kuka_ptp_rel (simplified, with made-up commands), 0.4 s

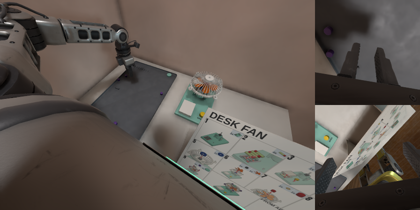R joints 157 56 -121 107 -49 107 -97, 325 -270 456, 0 0 -100, -58 -82 0, 110. L joints 85 71 -104 86 90 -71 -8, 434 441 90, 0 0 -100, -41 -91 0, 26. Torso joints 433. Base. Head 32 57. Camera 99 37 512, 46 29 -84, 53 -85 0

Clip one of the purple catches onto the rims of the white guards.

R: PTP_REL {A1 0.02, A2 0.05, A3 -0.01, A4 0.03, A5 -0.01, A6 0.01, A7 -0.01}
L: PTP_REL {A1 -5.78, A2 3.44, A3 0.90, A4 -11.62, A5 4.06, A6 4.37, A7 8.88}
